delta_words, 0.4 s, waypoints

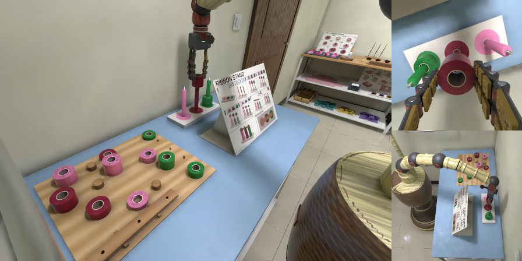R 25 272 884, 0 100 -1, -84 0 -54, 55. Base. Camera 1262, 3 55 83, 100 -5 0

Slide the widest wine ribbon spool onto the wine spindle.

R down 83 tipaway 0 close 10 B500500500
